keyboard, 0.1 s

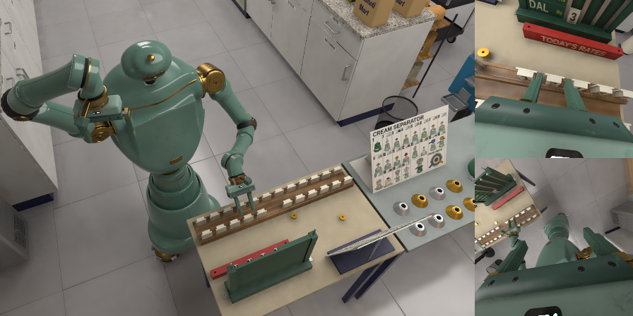R -353 731 640, 2 100 -5, -99 2 -13, 110. L 35 1276 709, 28 70 -65, -92 0 -39, 43. Base. Camera 1364, 0 79 61, 100 0 0

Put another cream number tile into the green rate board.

L> f9
